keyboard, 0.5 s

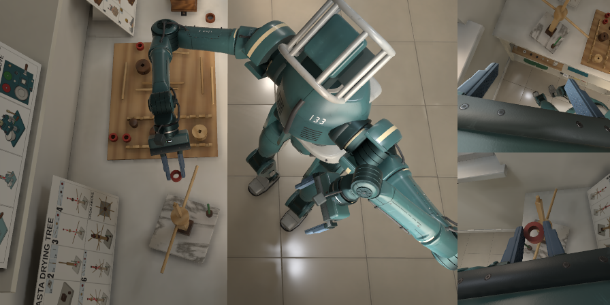R -141 1230 399, 15 63 -76, -98 0 -19, 31. L 209 1140 278, -52 85 -9, -15 1 99, 110. Base. Camera 1614, 1 94 35, 100 -1 0

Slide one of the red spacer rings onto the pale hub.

R> r13 s68 e10 x31
